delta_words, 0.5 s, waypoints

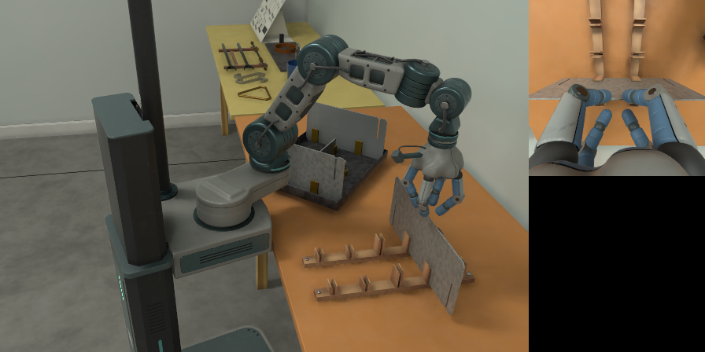R 381 662 984, 0 100 0, 57 0 82, 32, tips 0 -25 157, 26 0 157, 0 26 157, -26 0 157. Base. Camera 850, 0 51 86, 100 -1 0

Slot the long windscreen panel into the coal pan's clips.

R down 54 tipaway 0 close 18t500512500i490500500m500490500r509500500
